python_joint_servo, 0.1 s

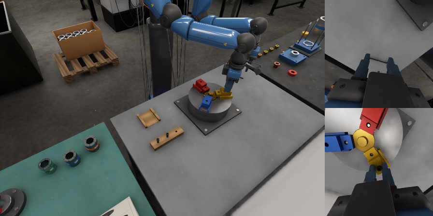R joints -49 40 51 0 -91 167, 459 222 141, 0 0 -100, -88 47 0, 20. L joints 36 -13 119 0 -106 -72, 299 375 118, 0 0 -100, -59 -81 0, 46. Torso joints 845. Base. Camera 1010 -176 715, -64 10 -76, 17 99 -1
right.servo_j([-0.857, 0.696, 0.897, 0.001, -1.595, 2.918])
right.gripper.move(0.020)
left.servo_j([0.630, -0.225, 2.084, 0.001, -1.855, -1.261])
left.gripper.move(0.046)
torso.move(0.845)
base.move(0.000, 0.000, 0.000)

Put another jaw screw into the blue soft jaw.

right.servo_j([-0.851, 0.687, 0.928, 0.001, -1.617, 2.877])
right.gripper.move(0.027)
